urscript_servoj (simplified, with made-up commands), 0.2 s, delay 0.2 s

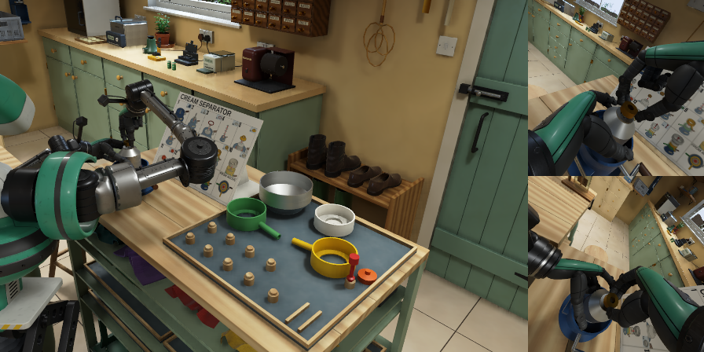R joints 103 61 -73 103 87 -72 14, 561 -204 173, 0 2 -100, 87 49 0, 22, tips 14 26 124, 24 64 125, 6 61 126, -10 43 56, -22 42 51. L joints 59 7 -54 98 22 -52 97, 557 -201 118, 8 -89 -45, -100 -9 0, 90, tips 15 5 124, 24 -100 125, 6 -99 125, -10 -40 66, -22 -39 60. Torso joints 193. Base. Camera -787 -567 738, 89 -6 -45, -4 -100 5
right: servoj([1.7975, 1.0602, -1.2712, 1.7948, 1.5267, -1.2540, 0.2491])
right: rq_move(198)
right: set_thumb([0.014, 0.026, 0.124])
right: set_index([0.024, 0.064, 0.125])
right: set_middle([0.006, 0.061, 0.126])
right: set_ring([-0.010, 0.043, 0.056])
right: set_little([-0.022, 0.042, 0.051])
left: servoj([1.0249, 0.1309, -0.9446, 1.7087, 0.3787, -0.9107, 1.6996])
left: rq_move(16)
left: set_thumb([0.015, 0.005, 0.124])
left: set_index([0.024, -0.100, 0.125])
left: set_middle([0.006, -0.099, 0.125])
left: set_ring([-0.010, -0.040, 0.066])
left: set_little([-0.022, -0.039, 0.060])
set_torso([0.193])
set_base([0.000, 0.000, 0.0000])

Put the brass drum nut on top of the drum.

right: servoj([1.7959, 1.0599, -1.2725, 1.7947, 1.5260, -1.2530, 0.2490])
right: rq_move(237)
right: set_thumb([0.017, 0.048, 0.118])
right: set_index([0.022, 0.051, 0.121])
right: set_middle([0.006, 0.053, 0.122])
right: set_ring([-0.011, 0.042, 0.056])
left: servoj([1.0250, 0.1307, -0.9442, 1.7093, 0.3793, -0.9119, 1.6991])
left: rq_move(48)
left: set_thumb([0.015, -0.002, 0.124])
left: set_index([0.024, -0.094, 0.125])
left: set_middle([0.006, -0.094, 0.125])
left: set_little([-0.021, -0.039, 0.059])
set_base([0.000, 0.000, 0.0004])
